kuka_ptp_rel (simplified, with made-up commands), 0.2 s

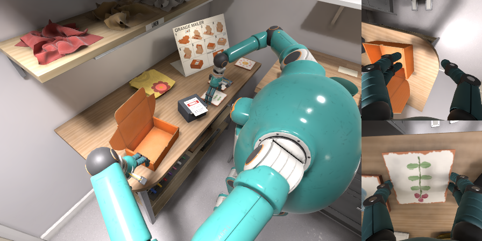R joints 55 79 -58 123 75 -77 -26, 366 -302 821, 1 -1 -100, 12 99 -1, 114, tips 0 -69 146, 12 62 147, -12 62 147. L joints 29 83 -9 110 102 -87 -60, 391 354 944, 1 -34 -94, 0 94 -34, 82, tips 0 50 146, 12 -49 147, -12 -50 147. Torso joints 466. Base. Camera 117 538 1582, 32 -57 -76, -87 -50 2

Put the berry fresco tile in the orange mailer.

R: PTP_REL {A1 2.33, A2 1.74, A3 1.95, A4 1.74, A5 3.75, A6 -2.45, A7 0.29}
R: GRIP(99.4)
L: PTP_REL {A1 0.11, A2 -0.07, A3 -0.11, A4 -0.02, A5 -0.06, A6 -0.04, A7 0.05}
